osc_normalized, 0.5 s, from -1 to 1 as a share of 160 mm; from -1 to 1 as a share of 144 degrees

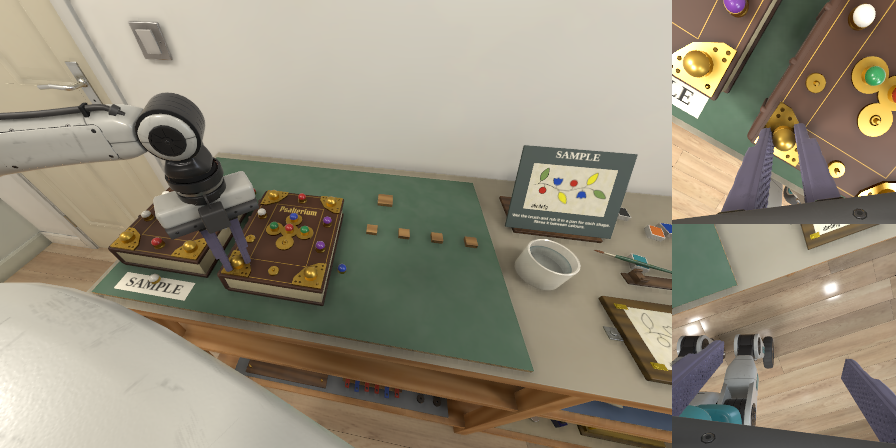R 311 -309 295, 0 0 -100, -17 -98 0, 128. L 311 336 85, 0 0 -100, 85 -53 0, 24. Base. Head 27 46. Camera 142 37 479, 62 32 -72, 46 -89 0

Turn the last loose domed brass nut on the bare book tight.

[0.000, 0.000, 0.000, 0.000, 0.000, 0.000, -1.00, -0.005, -0.003, 0.000, 0.000, 0.000, -0.337, 0.79, 0.000, 0.000, 0.000, 0.000, 0.000]
